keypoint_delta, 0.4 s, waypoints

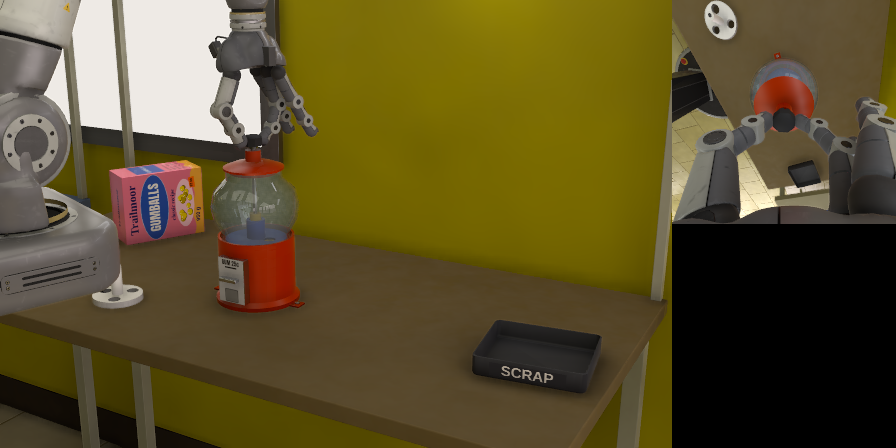R -146 295 1511, 0 100 0, 75 0 66, 26, tips 0 -26 175, 30 101 174, 0 23 178, -30 106 172. Camera 591, 0 29 96, 100 1 0

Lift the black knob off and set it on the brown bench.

R500499500533500499467500501t500520492i500500500m500468486r500503499
